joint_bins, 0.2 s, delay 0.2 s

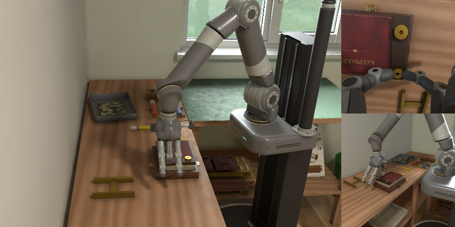R joints -16 18 -3 120 -11 49 -82, 497 99 80, 0 0 -100, 16 99 0, 16, tips 0 -21 157, 30 123 158, 0 18 160, -30 126 156. Torso joints 660. Base. Camera 918 1412 913, -28 -86 -42, -95 30 3

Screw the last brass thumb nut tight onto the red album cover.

116 128 114 129 136 126 202 1 128 128 128 128 128 128 128 128 128 128 128 128 128 128 128 128
